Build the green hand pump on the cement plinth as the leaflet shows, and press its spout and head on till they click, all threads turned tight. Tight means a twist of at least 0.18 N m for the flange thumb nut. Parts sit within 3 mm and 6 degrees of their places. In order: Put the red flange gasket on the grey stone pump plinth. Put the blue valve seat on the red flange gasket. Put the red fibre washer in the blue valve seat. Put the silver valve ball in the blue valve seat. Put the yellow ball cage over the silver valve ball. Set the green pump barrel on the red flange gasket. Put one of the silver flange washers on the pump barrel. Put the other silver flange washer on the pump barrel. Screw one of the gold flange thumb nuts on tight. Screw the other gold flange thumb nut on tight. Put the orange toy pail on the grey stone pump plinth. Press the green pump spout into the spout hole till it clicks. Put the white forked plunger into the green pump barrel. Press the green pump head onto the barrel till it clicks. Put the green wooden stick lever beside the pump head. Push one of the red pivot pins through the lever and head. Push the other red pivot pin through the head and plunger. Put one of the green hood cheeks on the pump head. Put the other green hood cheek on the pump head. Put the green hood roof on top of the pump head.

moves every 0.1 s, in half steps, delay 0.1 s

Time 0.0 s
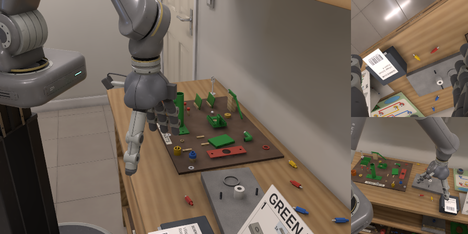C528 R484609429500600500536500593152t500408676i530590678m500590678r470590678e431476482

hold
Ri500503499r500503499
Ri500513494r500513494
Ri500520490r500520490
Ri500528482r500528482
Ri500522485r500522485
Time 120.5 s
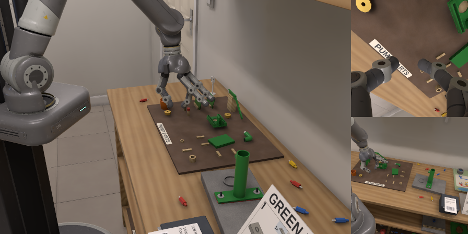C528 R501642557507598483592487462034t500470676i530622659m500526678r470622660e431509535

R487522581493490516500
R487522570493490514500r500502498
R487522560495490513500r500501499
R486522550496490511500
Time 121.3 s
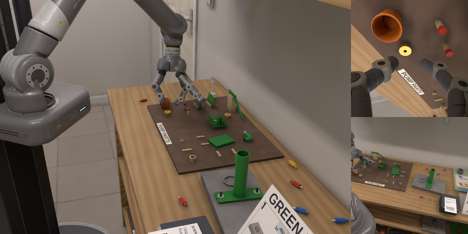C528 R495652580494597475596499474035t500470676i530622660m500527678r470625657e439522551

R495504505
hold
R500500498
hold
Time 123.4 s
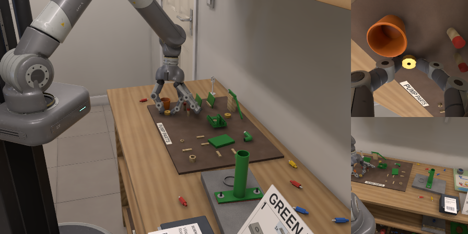C528 R493661579493597476596500473021t500475676i530620662m500520678r470622659e442525552

R500496498t500508497i500493505r500492506
R500488498i500496503r500492506
R500482500t500507498i500499501m500491497r500492506
R500480500t500504499i500502499m500495499r500492505
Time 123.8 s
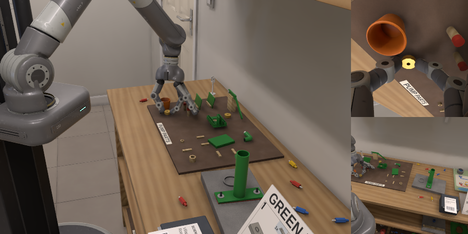C528 R493659579493597476596500473020t500476676i530607671m500519677r470613666e441524551

R500486500i500504497m500496499r500493505
R500496500i500505497r500497502
Ri500505496m500495498r500498501
Ri500505496r500501499
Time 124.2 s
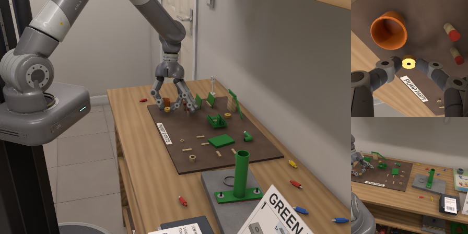C528 R493657579493597476596500473021t500476676i530610669m500520678r470607671e441523551

R502496498
R507486486500500498500t500503499i500498501r500501499
R516474470497502495500
R525472447496502491500i500496503
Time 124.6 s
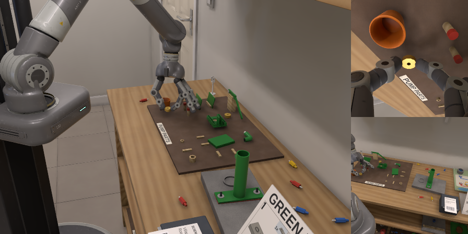C528 R495655577494597475596499473021t500476676i530612667m500520678r470607670e439521549

R532478430495504485500i500496502
R540486409492504481500
R543490396491504477500t500504499m500494498
R547492387491504475500t500505499i500498501m500493498r500498501
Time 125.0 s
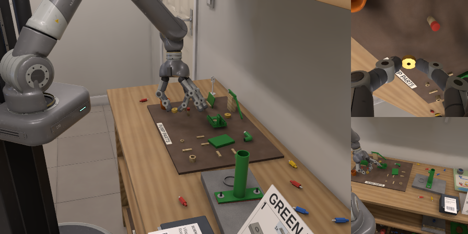C528 R503651560505596471594486470021t500475676i530607670m500520678r470607670e436516544

R547492387489504476500i500495503m500491497r500496502
R547494387489502476500t500506498i500493504m500490497r500493504
R549494387491502477500t500507498i500492504m500489497r500492504
R549494385494504481500t500508497i500493504m500488496r500493504
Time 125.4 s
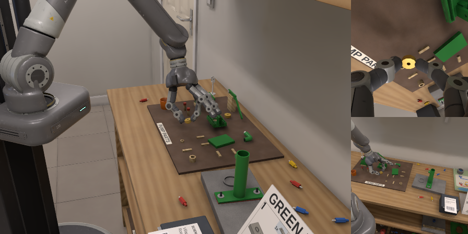C528 R514650535521591464590467470020t500476676i530602672m500519678r470602673e435514541

R549494385497506486500i500494503m500489496r500495503
R551494387498506492500m500489496r500497502
R551492387501506496500r500498501
R551492387504506501500t500507498m500490496r500498500e541508452
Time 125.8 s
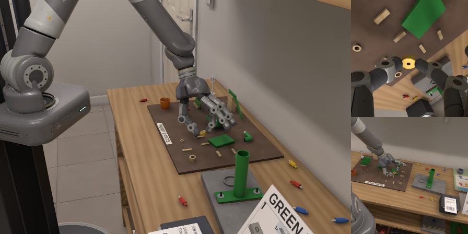C528 R525648510527588462585460466020t500476676i530596676m500519678r470596676e441514533

R551492388506506507500t500508498m500488496e547512445
R550492393507508513500e553520441
R549492395510510516500t500507498i500499501m500489496e555526435
R550492393510510518500t500505499i500499500m500493498
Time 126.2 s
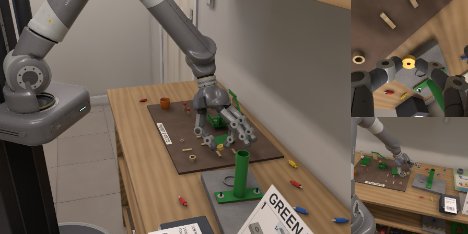C528 R537647486518592465586468459020t500476676i530595676m500519678r470594676e453519521

R551492387511508520500t500504499i500504498m500494498r500505498
R550494391511508522500i500507496m500495498r500508497
R548496400511510522500i500509496r500509496
R542502413511510520500t500504499i500507496r500507497
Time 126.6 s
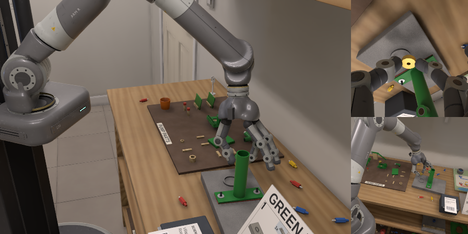C528 R547645462499596472586486451021t500476676i530599674m500519678r470600674e468531504

R535508427508508517500i500505497r500505497
R525514447505504511500
R516520468502502508500
R507516484
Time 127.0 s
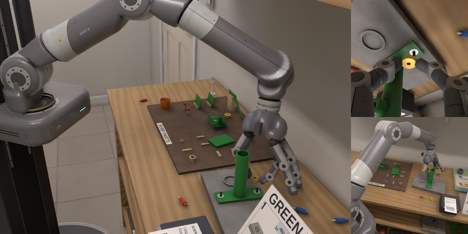C528 R554648448486596478584500446021t500476676i530605670m500520678r470606671e477546494

R503508495500500500500
hold
Ri500501500r500501499
hold
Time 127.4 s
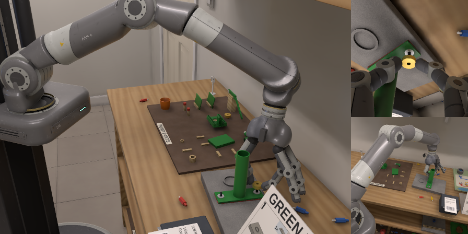C528 R555650447485596478584501446021t500476676i530606670m500520678r470606670e478547493

R500500500
R500502498500502502500
R502506500
R502510500500500502500
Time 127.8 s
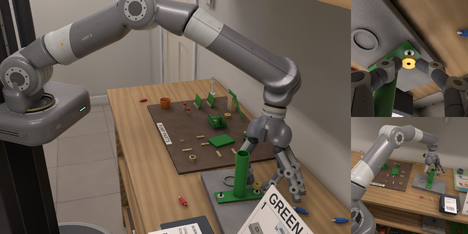C528 R555650447484596478584501446021t500476676i530607670m500519678r470607670e479548493

R500508500
hold
hold
R500500500498498500500
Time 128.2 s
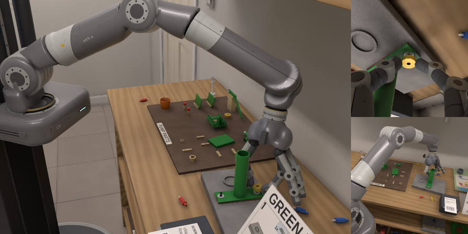C528 R555651447484596478584502446021t500476676i530607670m500519678r470607670e479549493

R500502500498498502500t500506498i500498501m500491497r500498502
R500504500499498504500t500507498i500495503r500494504
R500506498499504504500i500493504m500490497r500493504
R501508496498546502500i500493504r500493504
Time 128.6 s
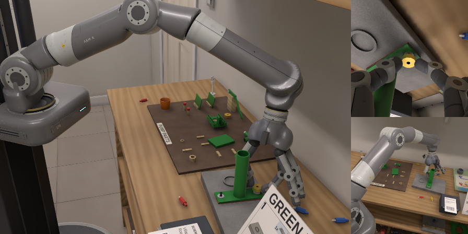C528 R555652447482596477584503446019t500476676i530603672m500519678r470603673e480551493

R501508494498592500500t500507498i500494503m500490497r500494503
R500510492500612500500t500508497m500488495r500495502
R500508492502614500500t500510497i500497501m500486495
R498508492502616500500t500511496i500497501m500484494r500497501
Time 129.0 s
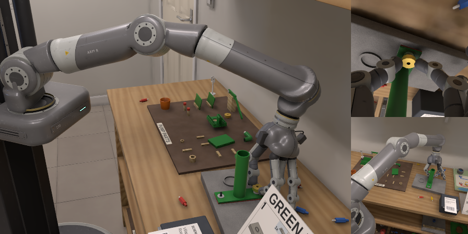C528 R555652446471596496523503403019t500476676i530597675m500518678r470596675e485568485

R497508495500616500500t500509497i500498501m500487495r500499500
R497508495500612502500t500503499i500501500m500496499r500501500
R497508495502602502500t500499500i500502499m500501500
R498506498502534500500t500497500m500502500
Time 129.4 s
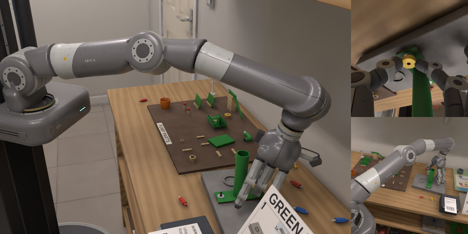C528 R555652446477595519444503417020t500476676i530597676m500520678r470597675e484571476

R500504502500452500500t500496500m500503500
R503504505498404500500
R503502505500390500500
R501498506500386500500t500501500i500505498m500502500r500505497
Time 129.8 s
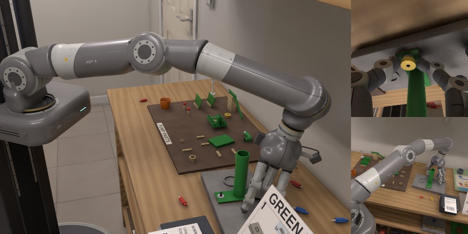C528 R555653446470595504498504400027t500472676i530597675m500522678r470597675e485572481

R501498504500386500500t500501500i500518489m500500501r500519489
R500498508500386500500t500504500i500527482m500497500r500527482
R497498507498386498500t500499500m500499500
R499498504498446498500t500503499i500511492m500495498r500511492
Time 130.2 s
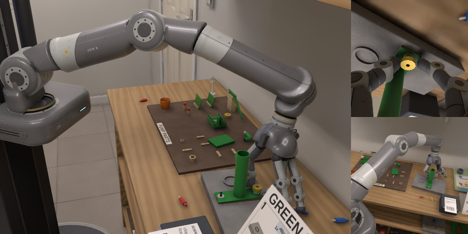C528 R555653447478596480576503435025t500473676i530621660m500522678r470620661e482555492

R500498498500540500500t500508497i500498501m500489495r500497502
R502504491500600500500t500514495i500493506m500480492r500493506
R500502492500616500500t500513496i500492506r500490508
R498500492500616500500t500513496i500492506m500483494r500494504
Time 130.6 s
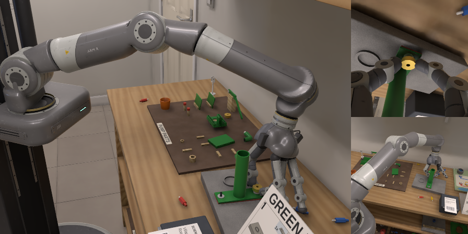C528 R555653447471595493532502405020t500475675i530618663m500519677r470614666e485566486

R498502492502616500500i500493505m500484494
R497500495502614500500t500506498i500500501m500492497r500501499
R495500495502610500500t500499500i500505497m500501500r500507495
R497500497502568500500t500498500m500501500
